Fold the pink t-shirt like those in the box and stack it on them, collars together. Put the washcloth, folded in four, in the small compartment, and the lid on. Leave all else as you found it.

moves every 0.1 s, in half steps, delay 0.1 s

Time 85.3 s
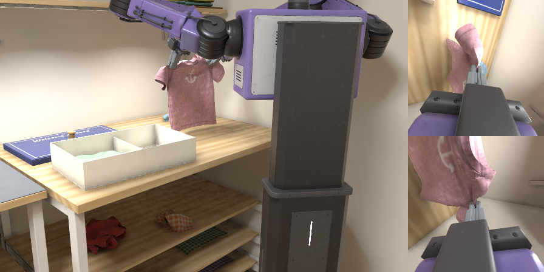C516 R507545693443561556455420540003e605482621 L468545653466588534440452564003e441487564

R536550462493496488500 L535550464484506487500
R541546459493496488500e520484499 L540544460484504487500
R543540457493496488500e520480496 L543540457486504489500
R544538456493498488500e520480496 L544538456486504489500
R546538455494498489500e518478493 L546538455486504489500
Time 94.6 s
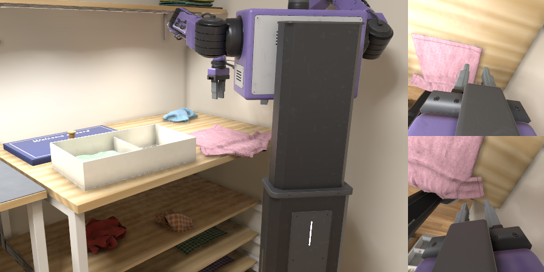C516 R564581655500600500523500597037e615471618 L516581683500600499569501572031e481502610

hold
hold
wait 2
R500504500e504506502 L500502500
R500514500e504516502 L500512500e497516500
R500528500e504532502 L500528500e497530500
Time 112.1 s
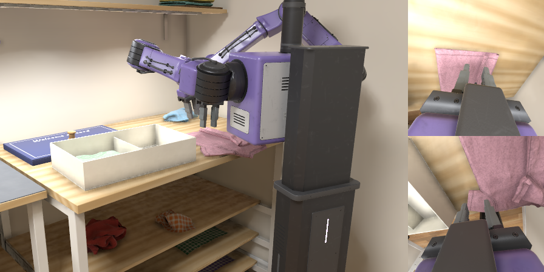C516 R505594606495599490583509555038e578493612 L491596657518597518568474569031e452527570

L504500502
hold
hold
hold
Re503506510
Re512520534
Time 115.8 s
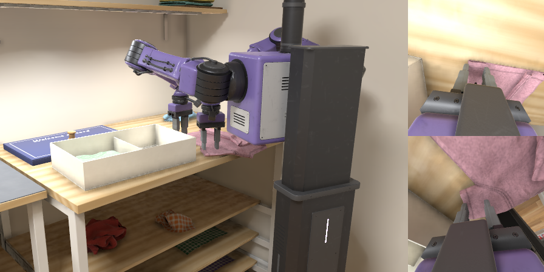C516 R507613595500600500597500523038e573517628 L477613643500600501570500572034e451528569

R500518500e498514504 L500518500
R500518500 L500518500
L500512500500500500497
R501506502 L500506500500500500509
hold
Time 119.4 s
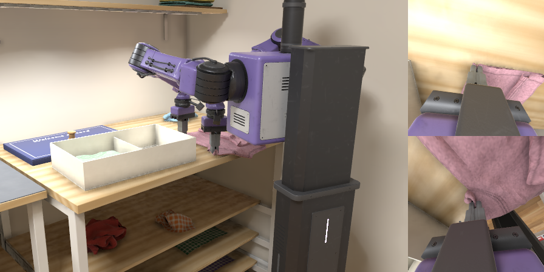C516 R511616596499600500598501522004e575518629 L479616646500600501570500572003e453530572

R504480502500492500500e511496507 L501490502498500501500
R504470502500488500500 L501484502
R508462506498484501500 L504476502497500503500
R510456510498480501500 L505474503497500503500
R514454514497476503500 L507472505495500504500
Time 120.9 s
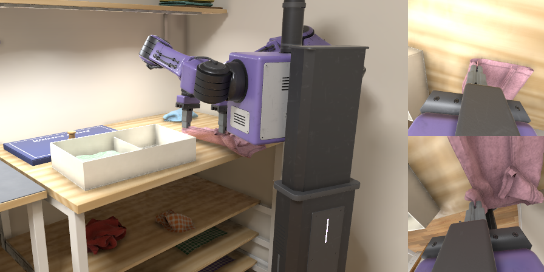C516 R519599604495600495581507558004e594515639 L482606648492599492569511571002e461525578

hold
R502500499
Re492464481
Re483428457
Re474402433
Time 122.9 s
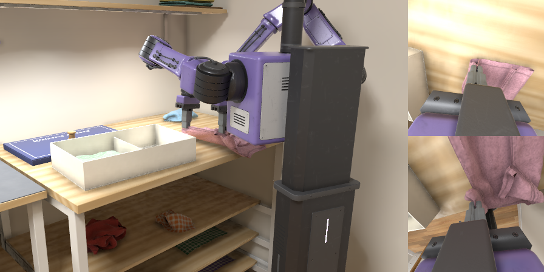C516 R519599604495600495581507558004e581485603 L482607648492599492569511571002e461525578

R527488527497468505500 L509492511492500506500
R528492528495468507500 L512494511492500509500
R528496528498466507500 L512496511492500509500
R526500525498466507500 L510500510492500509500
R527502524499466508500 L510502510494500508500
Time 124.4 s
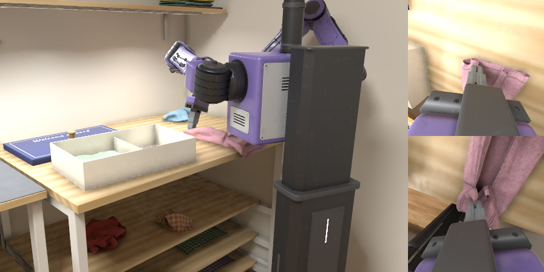C516 R534605620486598486527518595004e602493627 L488610654477594476566533568002e481530590

R501522502 L500512500
R500512500 L500506500
hold
hold
hold
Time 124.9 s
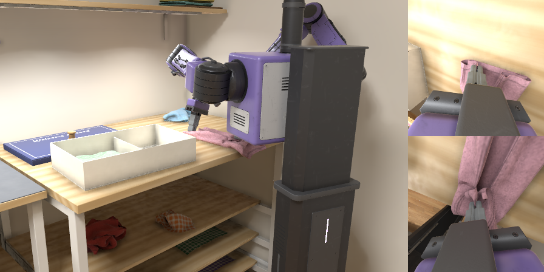C516 R535610620485598485524518595004e601495629 L488613655476594476566534567002e482533591

R500500500
R501500502500498500510 L500500500500500500506
R503502503500498500505 L503502500
R504502507 L505502503500500500508
R506504513503500497507 L512502508502502499500
R508502519505500493509 L514500514505502496500
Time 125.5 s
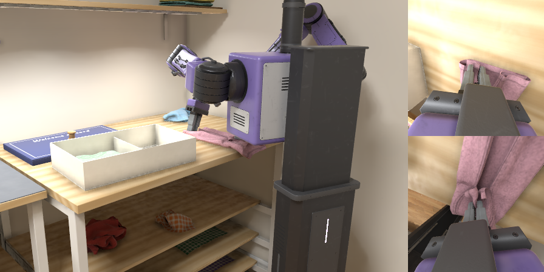C516 R535610621486598485523518596008e601496629 L488613655476594476566534567015e482533591

R509502526506500488500 L520500518508500491500
R510500531507500484500 L522498521513500487504
R509498534510500484500 L522494521516500485500
R509494534513500484505 L522490524516500485503
R511488532514500489500 L519482520514500486500
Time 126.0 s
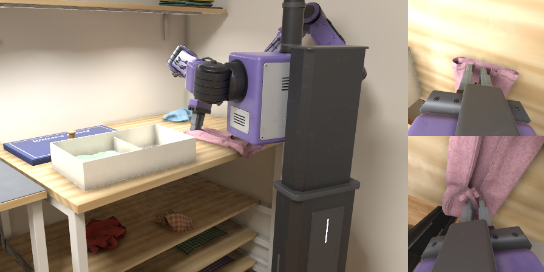C516 R537610626494599489524512596017e599495628 L492613659482597482568525569019e482533591

R511484530514500491503 L520478518513500487500
R509480524512500496500 L513472513511500488500
R507478518510500497500 L509470508511500488504
R503474510 L505468506510500490500
R502472506 L503468503508500494500
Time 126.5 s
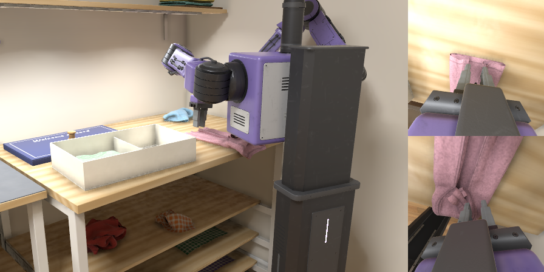C516 R539607632500600499525501597025e597492624 L496608662492599491570512571026e478531589

R501470502 L501466502506500495500
R501470502500500500504 L500466500506500495500
R501468502 L500468497505500493500
R500468500 L496468495505500493503
R500470500 L496470495503500495500
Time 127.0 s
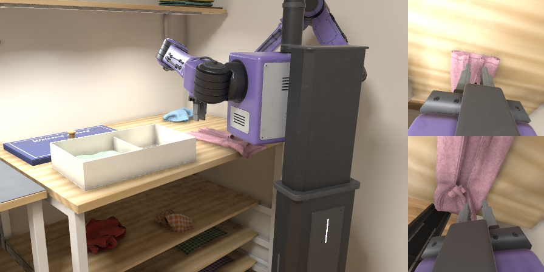C516 R539601633500600500525500597029e600489622 L496601663496600497570505571026e473527586

R500474500 L495474497505500496500
R501480502 L497482497503500497500
R501484502 L497486497
hold
R500496500 L499496498
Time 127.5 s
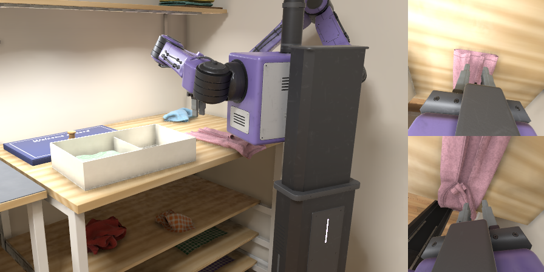C516 R539595633500600500525500597029e602487621 L495596662499600500570501571029e470524584

hold
hold
B500500505
B500500519
R499500498 L499500498 B500500538
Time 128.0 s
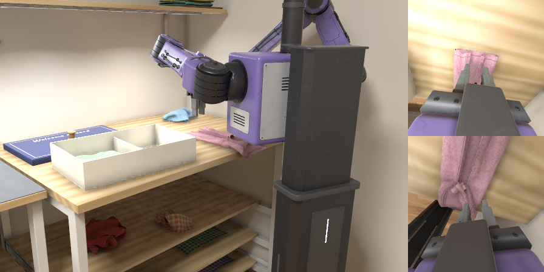C516 R539595633500600500524500597029e602486621 L495595662499600500570501571029e470524583

R496500498 B500500554
L495500497 B500500560
B500500556
B500500542
B500500522
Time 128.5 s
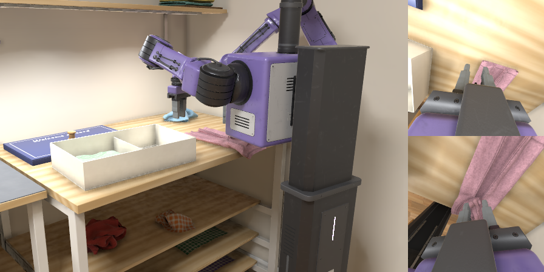C516 R523595627500600500509500600029e587486625 L475595648499600500558501581029e462524565

L504500502500500500500
R504500502 L505500503
hold
hold
hold
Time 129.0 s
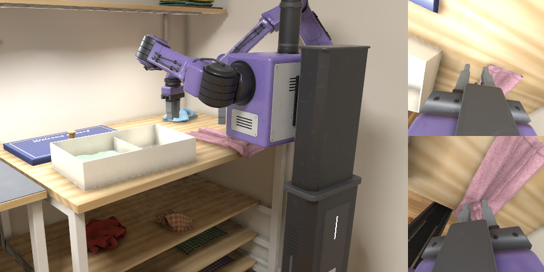C516 R519595625500600500503500600029e583486626 L469595643500600500553500585029e461524561

hold
L501500502
L499502506504500502500
L497506515508502504500
L496510527515502509500
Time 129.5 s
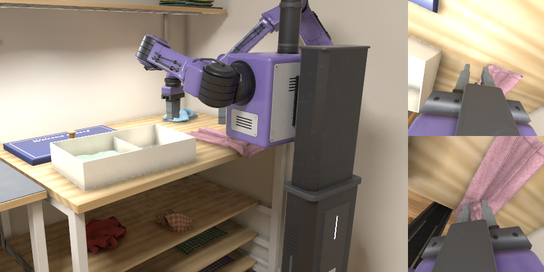C516 R519595625500600500503500600029e583486626 L469595643500600500553500585029e461524561

L496514539522504511500
L499516552529506513500
L502516566536508512500
L508512576543510511500
L517508584549510509500
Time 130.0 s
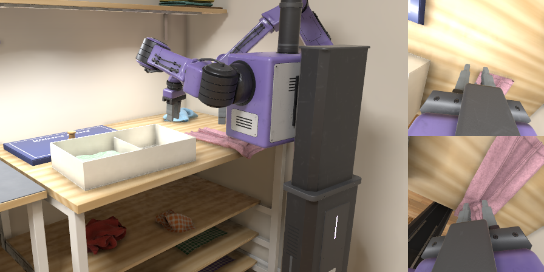C516 R519595625500600500503500600029e583486626 L469598650493599514556493583029e461526562

L531500591556512506500e497518503
L547492596560516500500e498522504
L568480596565522494500e498522504
L590468592567526487500e498526504
L602460577568528478500e496522501
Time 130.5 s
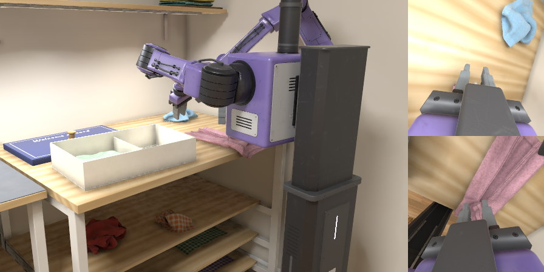C516 R519595625500600500503500600029e583486626 L474598669491586550563467570029e461531563

L592458556560522466500e493510495
L581462532550518454500e493500495
L569458516542520450500e492490491
L568430520548540471500
L575408519557562500500e505492503
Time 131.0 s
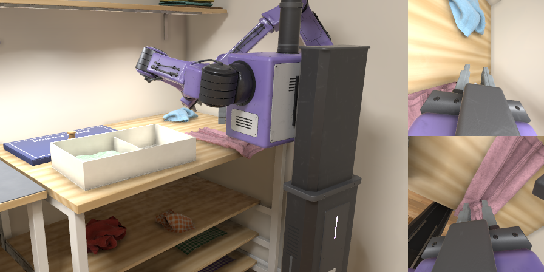C516 R519595625500600500503500600029e583486626 L494590683519553583558426534029e460532562

L584406509559578524500e510498510
L587436480547586539500e512500511
L579476454532588549500e512498511
L558516435516586557500e512500511
L532550425501580561500e514498511
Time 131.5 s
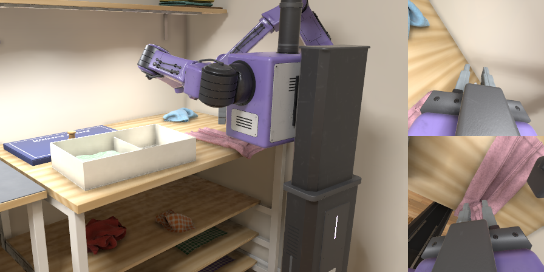C516 R519595625500600500503500600029e583486626 L511574683558530576570434472029e462531564

L498574422489572566500e516496510
L466584424482562569500e514500511
L439584428476550571500e512498508
L420578436473538571500e512498508
L406566445473528568500e512496508
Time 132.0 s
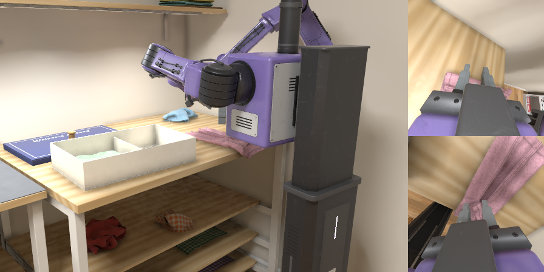C516 R519595625500600500503500600029e583486626 L511588667566565538570464438029e465531566

L401552454477522563500e509496505
L406538463479516556500e509498505
L418526472483510545500e508498506
L434516479486506537500e507498505
L452510485490504526500e505498503
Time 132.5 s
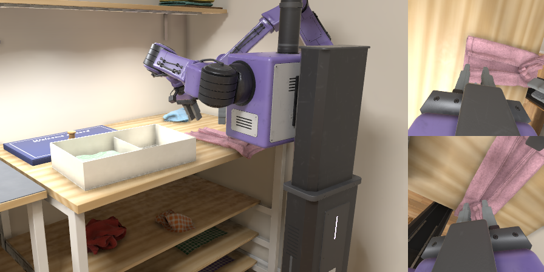C516 R519595625500600500503500600029e583486626 L491599657535592515571484431029e466530567

L472504492494502515500
hold
hold
hold
R496500508498496501500
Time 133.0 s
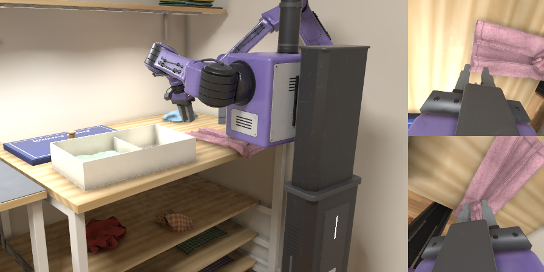C516 R519595625500600500503500600029e583486626 L485601655524596510571489431029e467530568

R494502518498492501500
R488504530497486503500
R486506540497480505500
R481506552495474507500
R477508560494470508500
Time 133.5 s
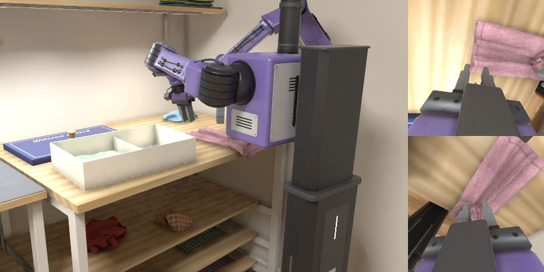C516 R516596630498600498494502600029e584489629 L485601655524596510571489431029e467530568

R476508566492468509500
R475508567492466509500
R475508567492466509500
R475508567494466508500
R476508566494468508500
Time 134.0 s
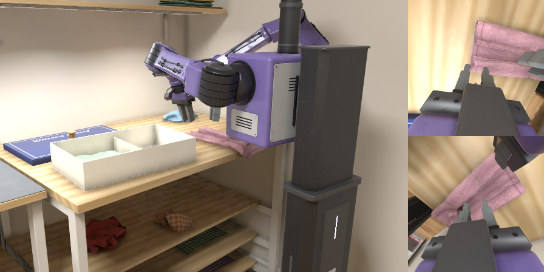C516 R511597644493599491470507595029e587499640 L485601655524596510571489431029e467530568

R475508567494468508500
R475508567494466508500
R475508567492466509500e492562528
R476508566492466509500e486564524
R478508565492468509500e481562518
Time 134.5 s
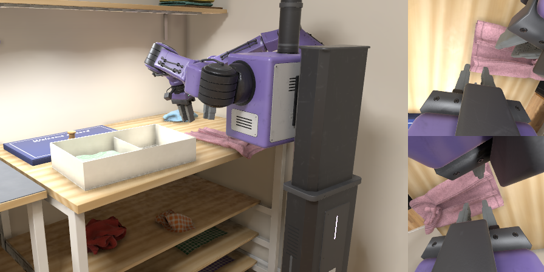C516 R505599658491598483447510584029e586512647 L485601655524596510571489431029e467530568

R478506559494470508500e476556512
R481506552495474507500
R483504540497480505500
R488504530498486504500
R494502518500492503500
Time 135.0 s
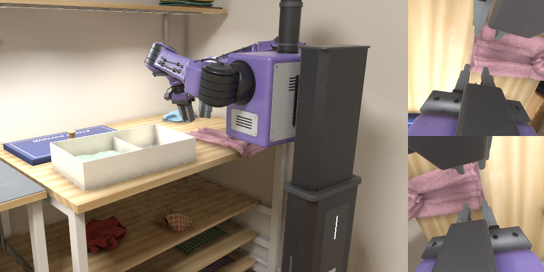C516 R501600670491597476430511571029e580523650 L485601655524596510571489431029e467530568

hold
hold
hold
R500502497 L500504500
R500508497500500500503 L501508502500500500503
R499514496 L503516500
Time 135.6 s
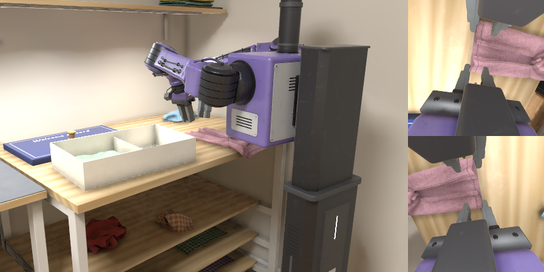C516 R501601671490597476429510569029e579525650 L485601655524596510571489431030e467530568

R499520496 L504520499
R501526494 L504526499
R501530494 L506530501501500502500
R502534496 L506532501
R500534497 L506534501
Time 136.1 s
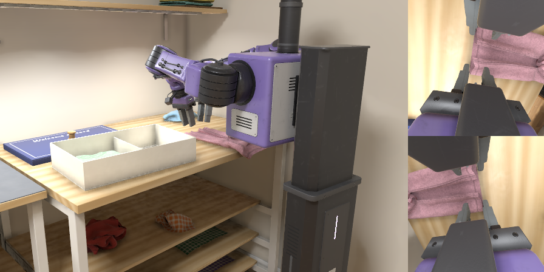C516 R501606670490597476429510569032e579527650 L486606655524596510571490431032e467532568

R500534497 L503534500
R499534498 L500534500
R500530500 L500530500
R500526500 L500526500
R500520500 L500520500
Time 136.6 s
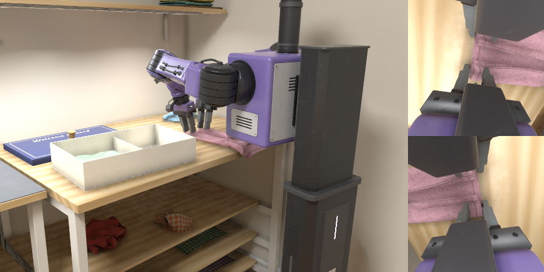C516 R501613670490597476429510569032e577531650 L486612655524597511571490431032e468535569

R500514500 L500516500
R500510500
hold
hold
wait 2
R502502499500500500497 L502502499500500500497
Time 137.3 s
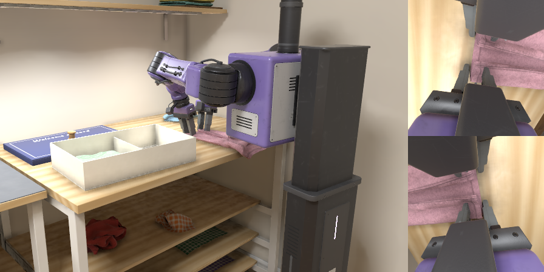C516 R501615670490597476429510569032e577532650 L486615655524597511571490431032e469537570

R503502497500500500493 L503502497
R503500497 L503502495500500500496
R505500496500500500497 L502502496500500500492
L502502496
R505502496500500500496 L503502497500500500497
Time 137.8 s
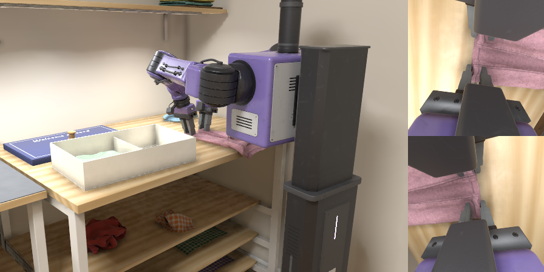C516 R501615669490597476429510569022e577532650 L487615655524597511571490431021e468536569

L503502497
R503502497500500500497 L502502496500500500496
R503500497 L503502495
R503500497500500500495 L503502495500500500496
R503500495
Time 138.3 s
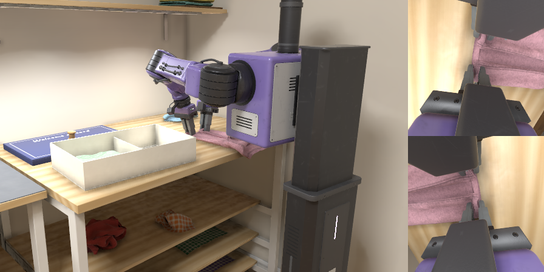C516 R502615669490597476429510569016e578531650 L488615654524597511571490431015e468535569

R503502495500500500494 L503502497500500500494
R505502496499500498494 L505502496498500501494
R503502497
hold
R502502499
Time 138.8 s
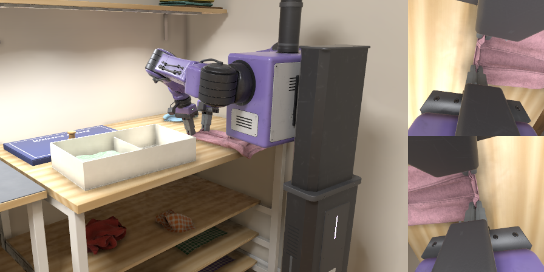C516 R503615668490597476429510569005e579530651 L488615653523597511572490431004e467535569

R502502499500500500490 L502502499
hold
hold
hold
hold
Re495494497
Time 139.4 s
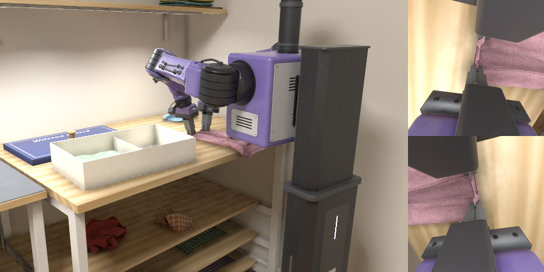C516 R503615668491597476429511569005e579530651 L488615653523597511572490431004e467535569

R500502500e486478489
Re475468482
Re471464477
Re470466476
hold
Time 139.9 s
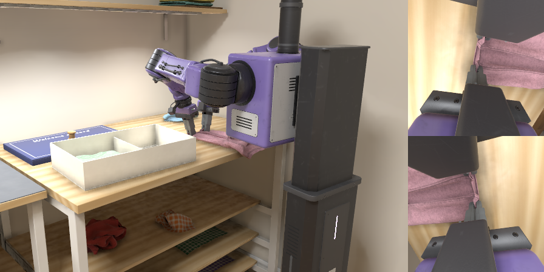C516 R503615667491597475429511569005e576526648 L488615653523597511572490431004e467535569

hold
hold
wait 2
R501494502501500502500 L502496499
R501488502 L502490499
R503476503504500505500 L503478500503500500500e491490492
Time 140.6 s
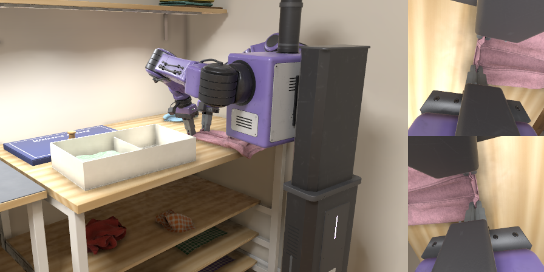C516 R503615667491597476429511569005e574523646 L489615653523597510572490431004e467534569

R504468502504500505500 L504468499505502503500
R507456502506500508500 L509458498507502505500
R510452497506500508500 L510452497508500506500
R513448497508500509500 L513448494508500506500
R518448493509500508500 L516448492509500508500
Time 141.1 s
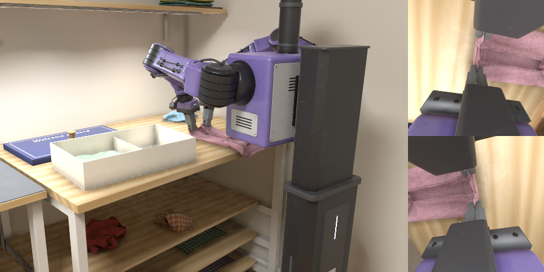C516 R504608668486597479429505570005e578516646 L490608653521597514571494430004e466529567

R521450491510500510500 L520450489508500509500
R523452487510500510500 L521452488509500511500
R526456484510500510500e544446482 L524456485509500511500
R527458483510498510500e543448480 L526458484510500510500
R526464484509500511500 L525464483510500510500
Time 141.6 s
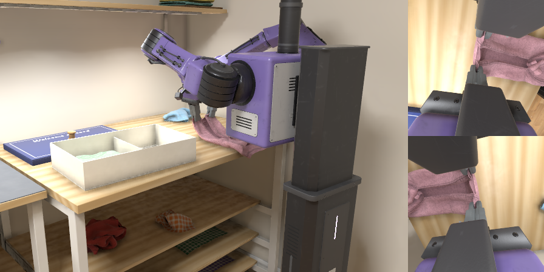C516 R508598666480597486429495570005e587504644 L494598651514597520571504430004e465518563

R524468485508500509500 L523470484509500508500e502464483
R518478488505500506500 L520478486506500508500e503474487
R515484490505500503500 L515484490504500505500
hold
L503496497
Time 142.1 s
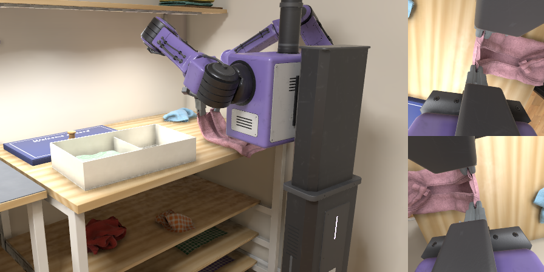C516 R513591663474596491429487569004e595497641 L499592648508596526571512431004e466511560

hold
R500500500
hold
B499500500
B492500500
B479500500
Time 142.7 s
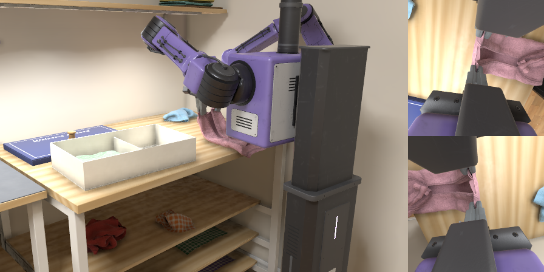C516 R514591663473596492429486569004e596496640 L499591648508596526571513431004e466510559

B464500500
B451500500
B442500499
R503496495501500502500 L502496496501500502500 B438500499
B438500499
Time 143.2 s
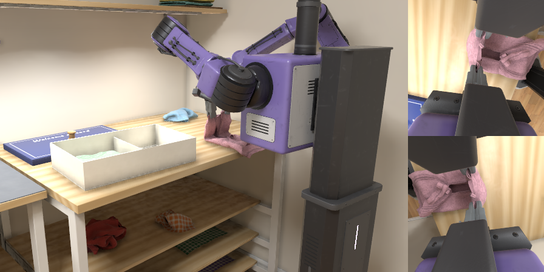C516 R525591647473596492429486569004e608496625 L511591632508596526571513431004e478510544

B443500500
B451500500
B463500500
B477500500
hold
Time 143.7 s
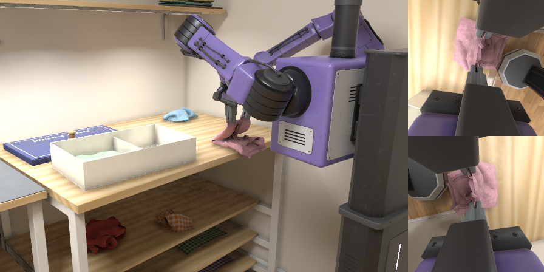C516 R541590626473596493429485569004e624496603 L527590612508596527571514431004e495510522

hold
hold
hold
hold
hold
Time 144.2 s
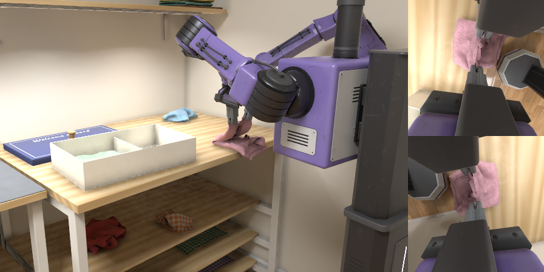C516 R543591624473596492429486569004e626496602 L528591610508596526571513431004e496510521

hold
hold
hold
hold
R503502497 L503502497501500502500
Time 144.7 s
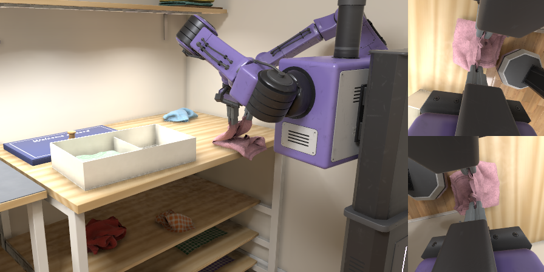C516 R543591624473596492429486569004e626496602 L529591609508596526571513431004e496510521

R507506496501500502500 L507506496
R512512496503500503500 L512512496503500503500
R515514493504500505500 L515516493504500505500
R518520490507500505500 L521520491505500506500
R521524491508500506500 L522524489508500506500
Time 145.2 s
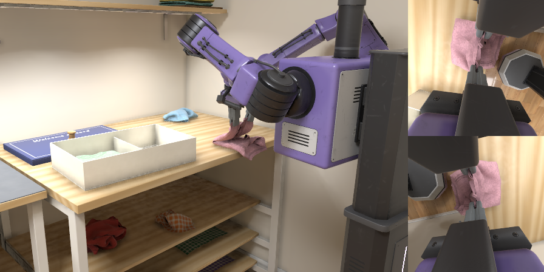C516 R545593623472596493429484569004e627496601 L530593609506596528571515431004e497509521

R522528489508500506500 L524528488509500508500
R522530489508500506500 L520530489509500508500
R520532489508500506500 L520532489506500508500
R518532490508500506500 L518532490506500508500
R515534490506500508500 L518534490506500508500
